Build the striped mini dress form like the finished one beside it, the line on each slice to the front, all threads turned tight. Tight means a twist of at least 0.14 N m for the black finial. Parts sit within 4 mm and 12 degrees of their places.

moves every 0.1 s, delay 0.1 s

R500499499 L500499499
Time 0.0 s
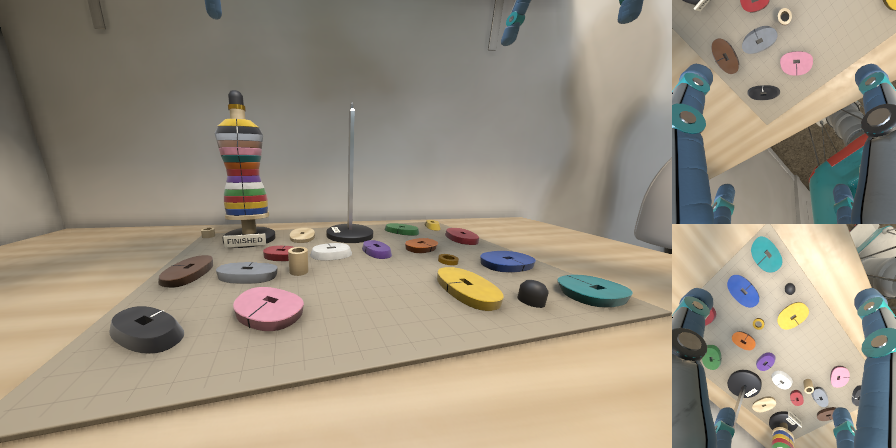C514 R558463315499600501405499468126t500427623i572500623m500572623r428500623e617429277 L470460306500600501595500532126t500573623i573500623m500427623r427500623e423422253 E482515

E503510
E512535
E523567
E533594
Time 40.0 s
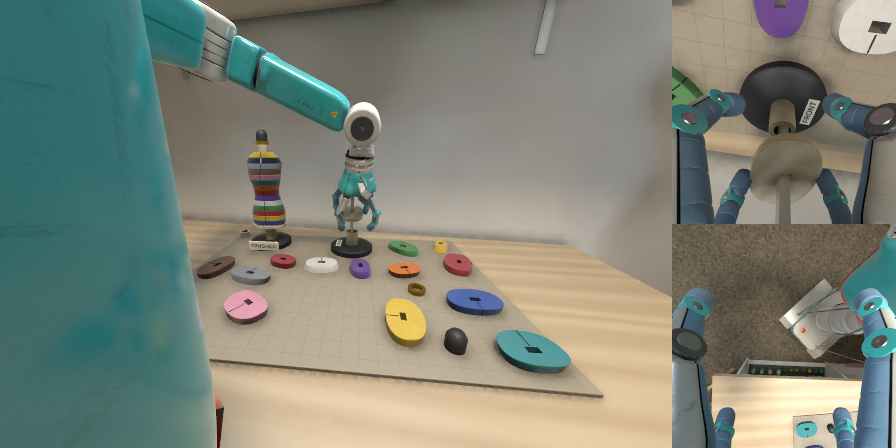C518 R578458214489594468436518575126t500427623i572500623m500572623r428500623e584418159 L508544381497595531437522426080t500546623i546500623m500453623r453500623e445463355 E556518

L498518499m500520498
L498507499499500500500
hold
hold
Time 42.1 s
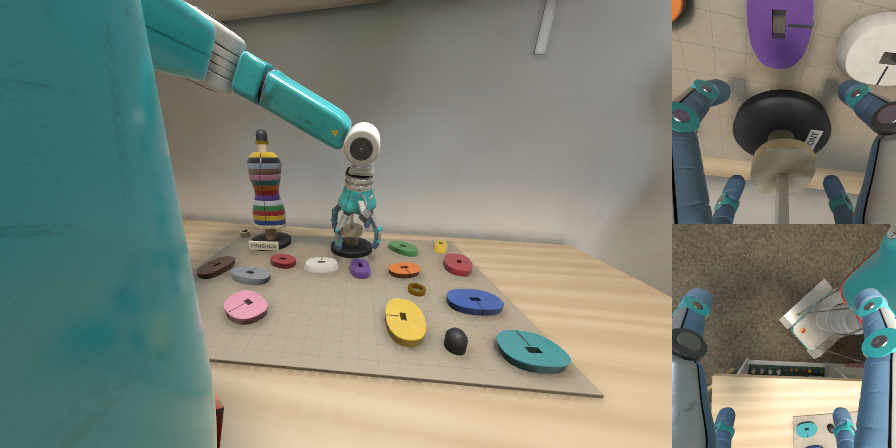C518 R578458214489594468436518575126t500427623i572500623m500572623r428500623e584418159 L509549375496596529438521424104t500559623i559500623m500442624r442500624e447465355 E556518

L520493454496485499500
L531497456494474498500e538502500
L539500461493467498500e547506498
L543502466494464497500e549510495
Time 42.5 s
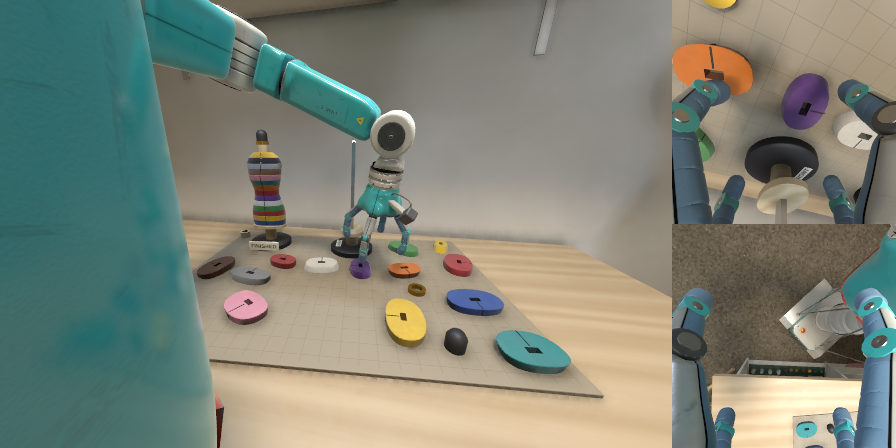C518 R578458214489594468436518575126t500427623i572500623m500572623r428500623e584418159 L520548359492597521462517409104t500559623i559500623m500442623r442500624e456466355 E556518

L546503470495462496500e548512492
L547503473496462496500
L547504474496462496500
L546504476497462495500
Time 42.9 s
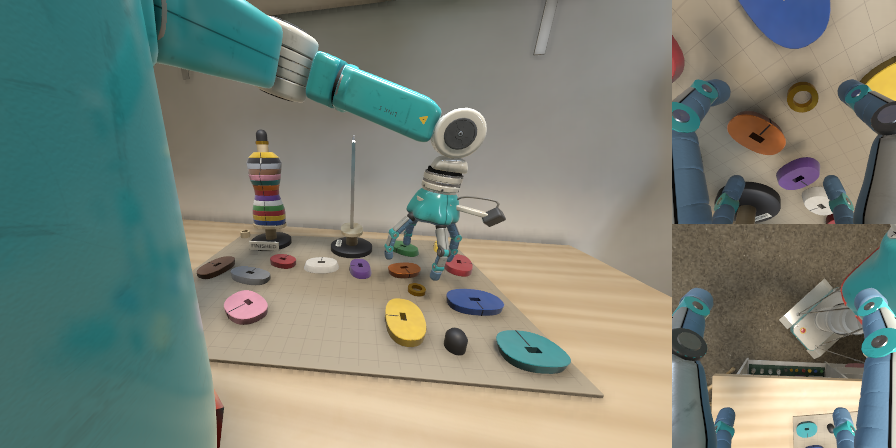C518 R578458214489594468436518575126t500427623i572500623m500572623r428500623e584418159 L540550345489599508518510402104t500559623i559500623m500442623r442500624e477470352 E556518

L544504478498463494500
L540504480499466493500
L534503483500470494500
L525501487500477495500
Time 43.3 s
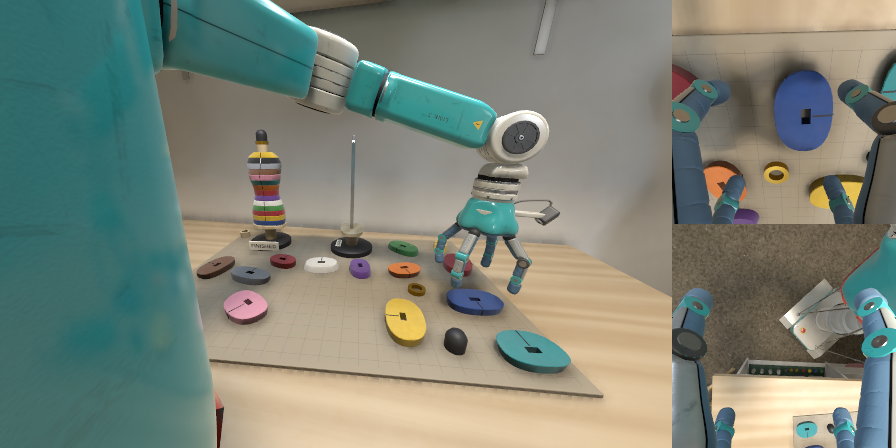C518 R578458214489594468436518575126t500427623i572500623m500572623r428500623e584418159 L559552336496600500567503425104t500559623i559500623m500442623r442500624e492476346 E556518

L515500492501486496500
L505500497501494498500
L500499499
hold
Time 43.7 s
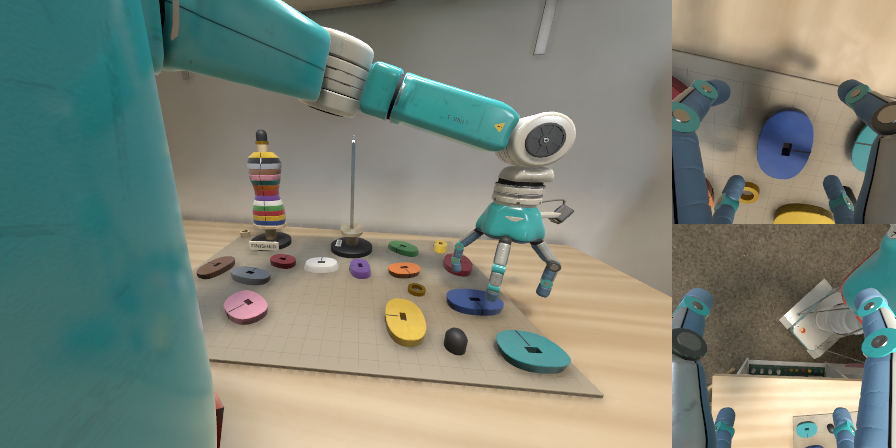C518 R578458214489594468436518575126t500427623i572500623m500572623r428500623e584418159 L565553333500600500579500439104t500559623i559500623m500442623r442500624e497477343 E556518

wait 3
L499498500
hold
hold
L500510499t500497500i497500500m500502499r502500499
L501520499t500495500i495500500m500504500r504500500
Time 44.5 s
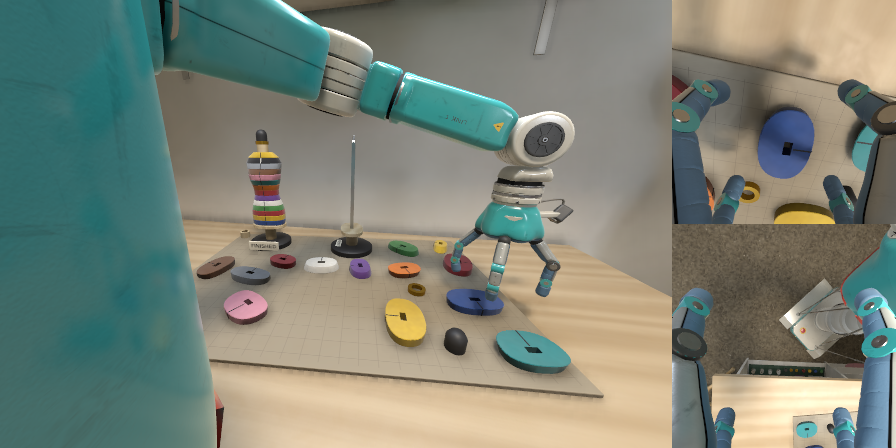C518 R578458214489594468436518575126t500427623i572500623m500572623r428500623e584418160 L565555333500600500579500439103t500559623i559500623m500442623r442500623e497478343 E556518

L501523499t500492501i490500501m500508501r508500501
L501518500500499500500t500499500i497500500m500503500r503500500
L500510499i501500500m500499500r499500500
hold
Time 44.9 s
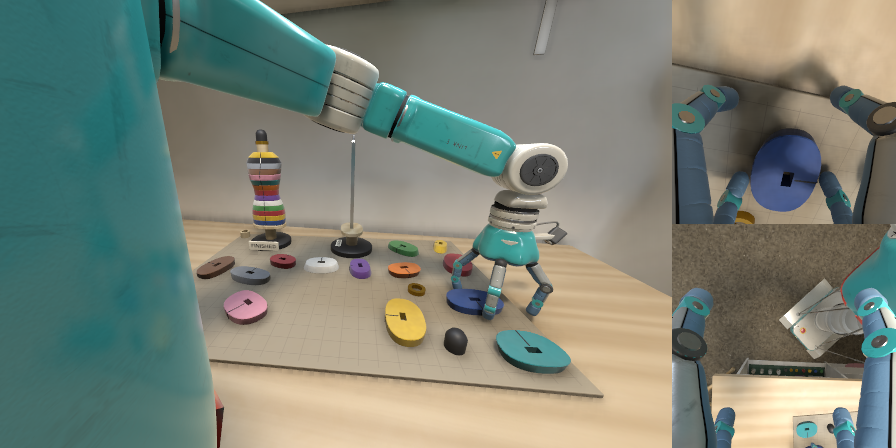C518 R578458214489594468436518575126t500427623i572500623m500572623r428500623e584418159 L566563333500600500580500440094t500555623i553500623m500447623r447500624e499483341 E556518

hold
hold
L499498500t500491500i491500500m500508500r508500500
Lt500488500i489500500m500511500r511500500
Li495500500m500510500r510500500
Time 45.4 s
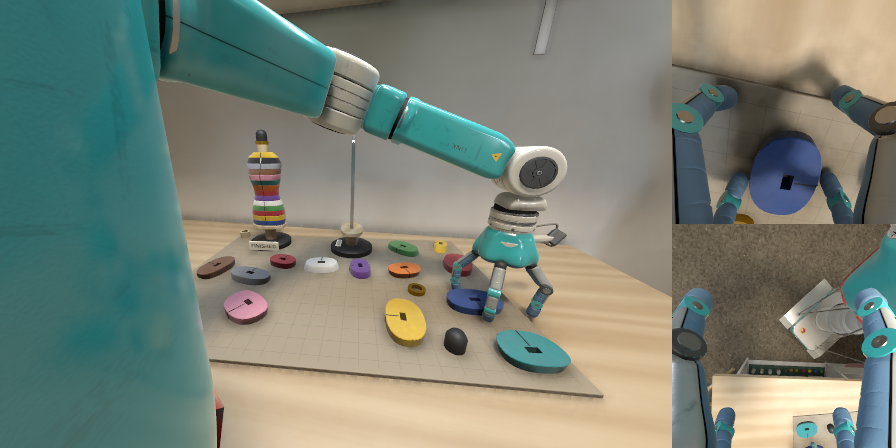C518 R578458214489594468436518575126t500427623i572500623m500572623r428500623e584418159 L566563333500600500580500440089t500551623i551500623m500448624r448500624e499483341 E556518

Lt500498500i495500500m500505500r504500500
Lt500495500i487500499m500512499r512500499
Lt500488498i477500496m500522496r522500496
Lt500487498i478500496m500524496r524500496
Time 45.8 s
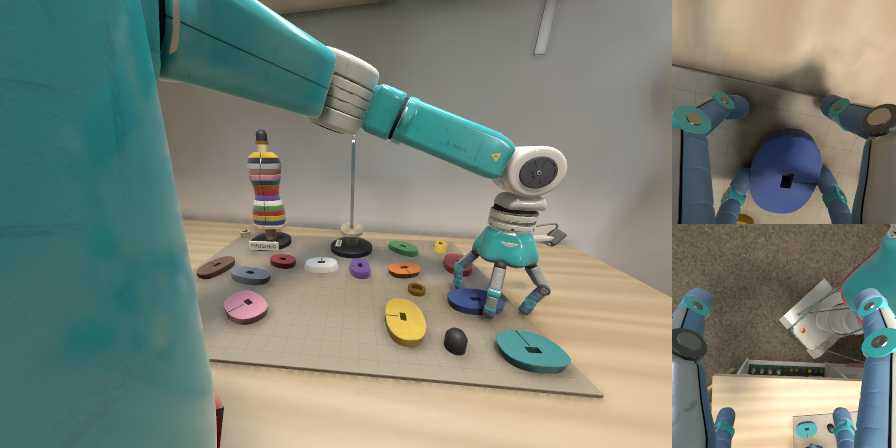C518 R578458214489594468436518575126t500427623i572500623m500572623r428500623e584418159 L566563333500600500580500440075t500543623i540500623m500454623r454500624e498483341 E556518

Lt500504501i508500501m500502500r502500500
hold
Lt500508501
Lm500504500r504500500
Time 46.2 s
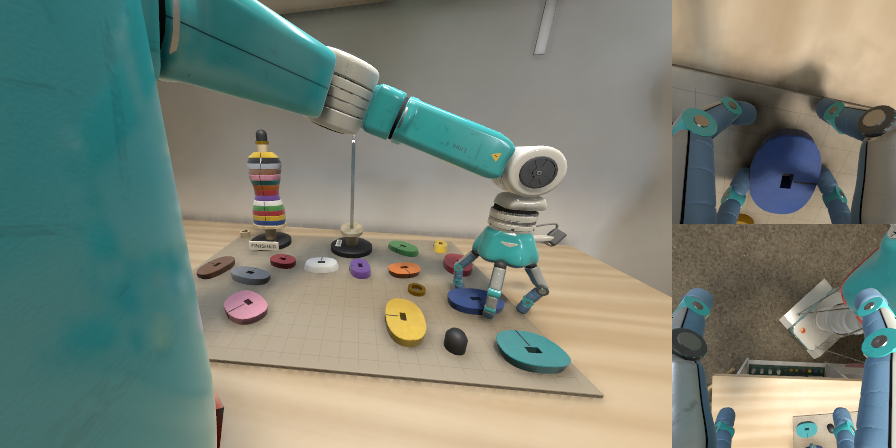C518 R578458214489594468436518575126t500427623i572500623m500572623r428500623e584418159 L566563333500600500580500440075t500542623i539500623m500454623r454500623e498483341 E556518

hold
L499493499m500505499r505500499
L499482500m500506499r506500499
L497470503500503500500
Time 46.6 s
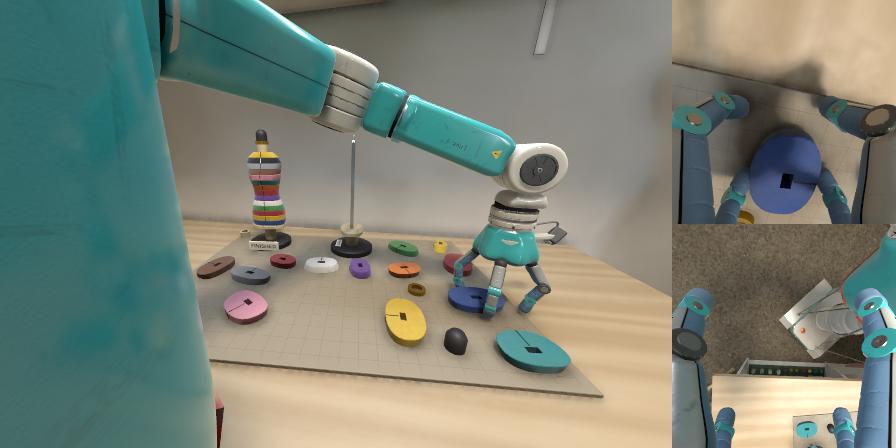C518 R578458214489594468436518575126t500427623i572500623m500572623r428500623e584418159 L565561333500600500580500439076t500543623i543500623m500454623r454500623e498483341 E556518

L493462508500508500500m500507499r507500499
Re500500501 L488456514500512500500m500507500e484473510
L485451518500514500500r508500500
L483448520500516500500m500508500
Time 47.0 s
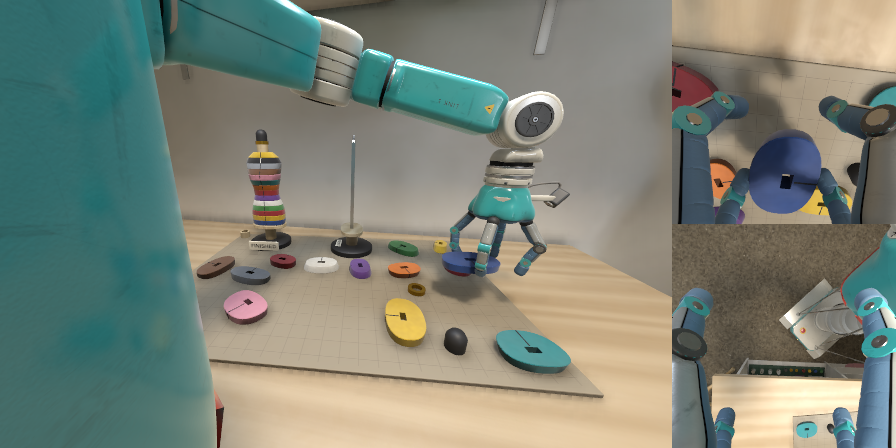C518 R578458214489594468436518575126t500427623i572500623m500572623r428500623e584418159 L562544338500600500571500429076t500543623i543500623m500454623r454500623e493474345 E556518

L482448521500517500500
L481449522500517500500m500509499r508500499
L480450523500517500500m500509499r509500499
L478452524500518500500m500510499
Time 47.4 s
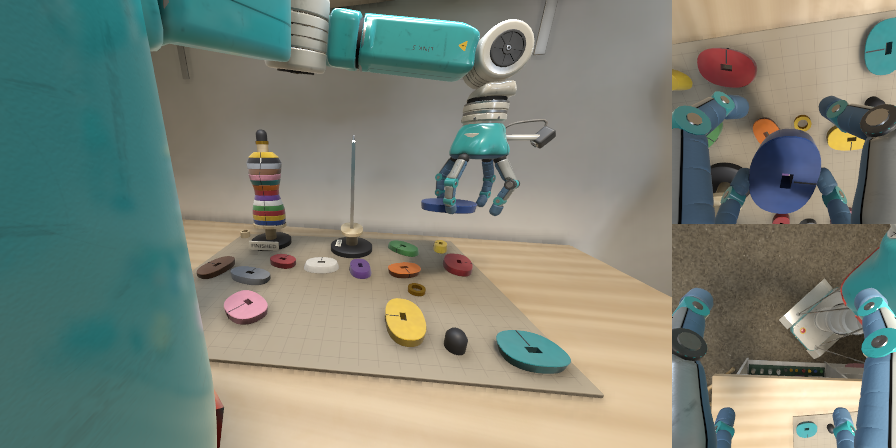C518 R578458214489594468436518575126t500427623i572500623m500572623r428500623e584418159 L554522347500600500551500414075t500543623i543500623m500454623r455500623e483463349 E556518

L476453526500519500500r510500499
L474454528500520500500m500511499
L473457529500520501500
L471460531500522500500r511500499
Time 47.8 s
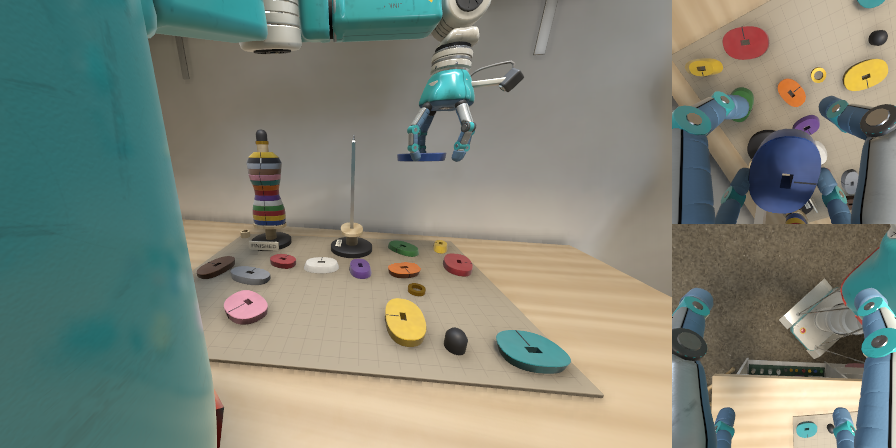C518 R578458214489594468436518575126t500427623i572500623m500572623r428500623e584418159 L543502359501600500523500403075t500543623i543500623m500454623r455500623e472455350 E556518

L468464533500524500500m500512499e478487500
L463470536500527500500
L459477538500531500500r512500499
L457487539500533500500m500513499
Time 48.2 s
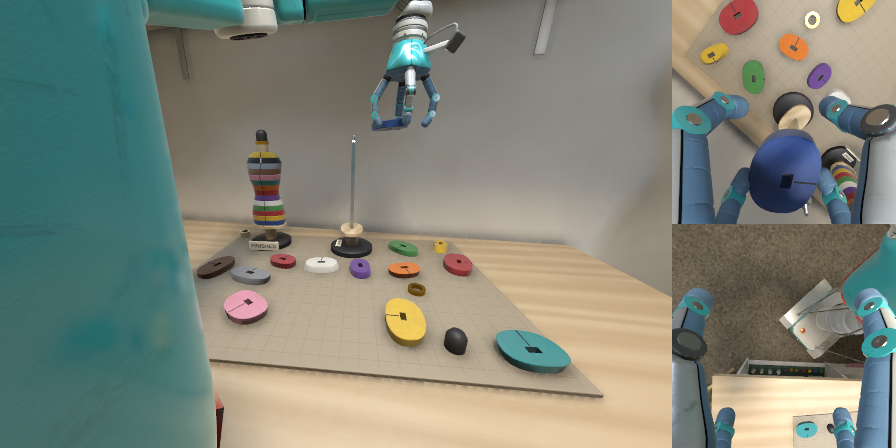C518 R578458214489594468436518575126t500427623i572500623m500572623r428500623e584418160 L528488374500600500485500401075t500543623i543500623m500455623r455500623e463450351 E556518

L457496539501534500500
L462502533501531500500
L471504525501525500500m500513499r513500499
L482503515500516500500m500514499
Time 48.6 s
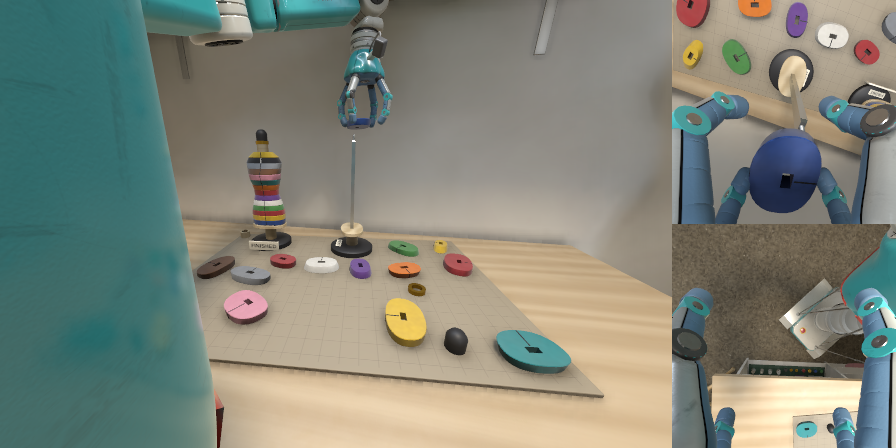C518 R578458214489594468436518575126t500427623i572500623m500572623r428500623e584418159 L509487391500600500439500421075t500543623i543500623m500455623r455500623e451452352 E556518

L493501506
Lr514500498
L500498499m500514498
Lr515500498
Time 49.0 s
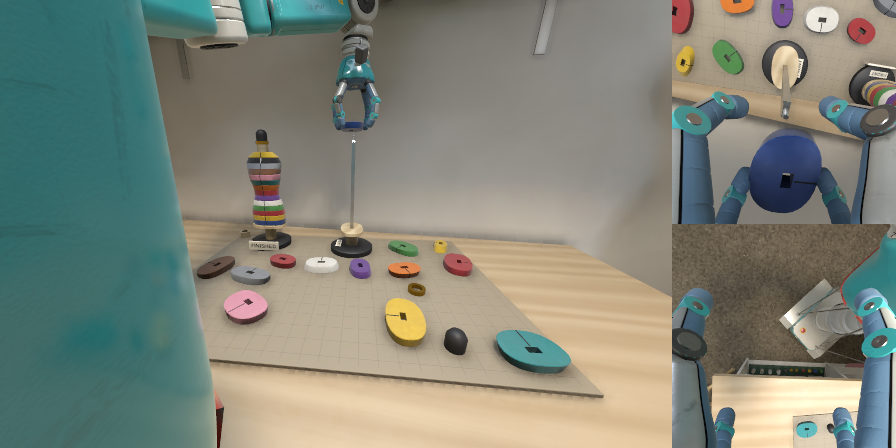C518 R578458214489594468436518575126t500427623i572500623m500572623r428500623e584418159 L507488393500600500435500424074t500543623i543500623m500455623r455500623e450453352 E556518

Lm500515498
L500499498r515500498
L500501489501501500500
L500503480502501500500r516500498
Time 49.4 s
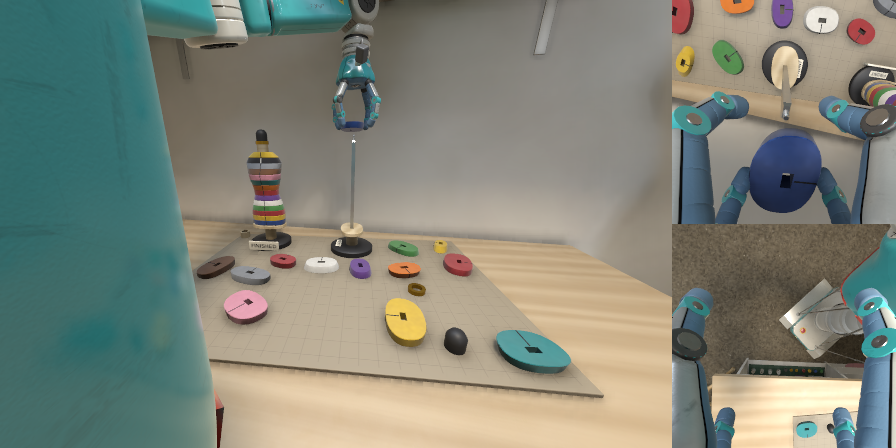C518 R578458214489594468436518575126t500427623i572500623m500572623r428500623e584418159 L508488392500600500435500424074t500543623i543500623m500455623r455500623e450453352 E556518

L500503477502501500500
L500502479m500516497
L500502485501500500500r517500497
L500502492
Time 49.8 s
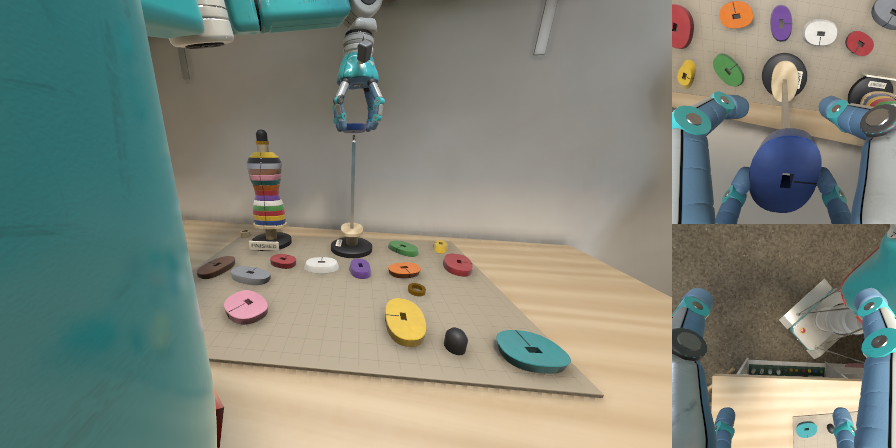C518 R578458214489594468436518575126t500427623i572500623m500572623r428500623e584418160 L508490383500600503433502425074t500543623i543500623m500456623r455500623e445453352 E556518

L499506496
L499511498
L500512500m500517497r517500497
L500511500
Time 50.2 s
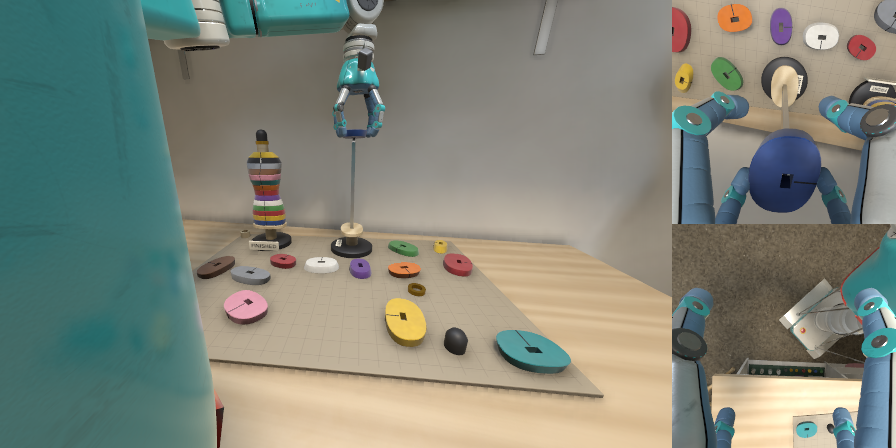C518 R578458214489594468436518575126t500427623i572500623m500572623r428500623e584418159 L508494382500600503434502425075t500543623i543500623m500455623r455500623e443454352 E556518

L499506499r518500497
hold
Lm500518497
hold
L499500500
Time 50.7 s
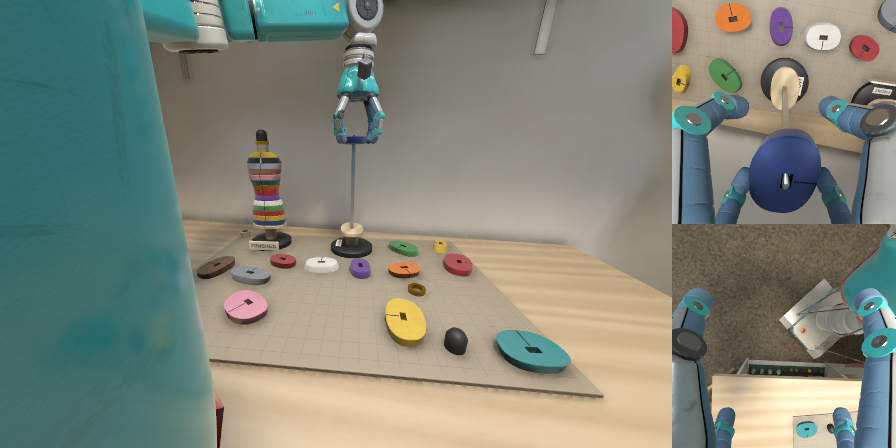C518 R578458214489594468436518575126t500427623i572500623m500572623r428500623e584418159 L508496381500600503434502425074t500543623i543500623m500455623r455500623e442455352 E556518

L499507499503500501500r519500497
L499515499507500501500
L499519499512500501500m500519497e492500499
L499519498516500501500
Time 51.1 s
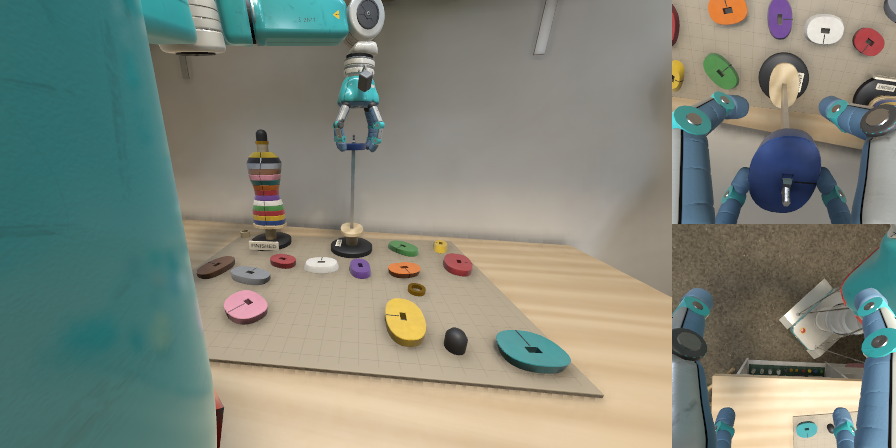C518 R578458214489594468436518575126t500427623i572500623m500572623r428500623e584418159 L508501382499599510433507426075t500543623i543500623m500455623r456500623e441455352 E556518

L499518498518500500500
L499519498517500500500r519500497
L499525498512500501500m500520497
L499533499507500500500
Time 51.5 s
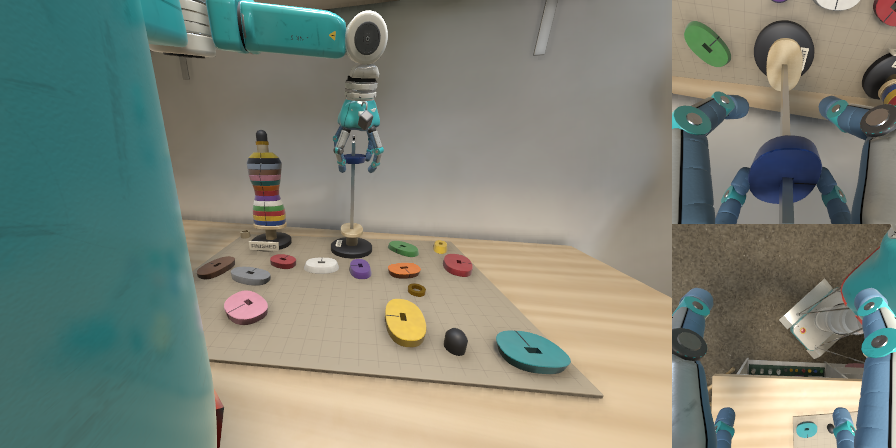C518 R578458214489594468436518575126t500427623i572500623m500572623r428500623e584418159 L508510382498594535433525430074t500543623i543500623m500455623r456500623e438456352 E556518

L499538499r520500497
L499541499499500500500m500520496
L499543499497500500500
L499543499497500500500m500521496
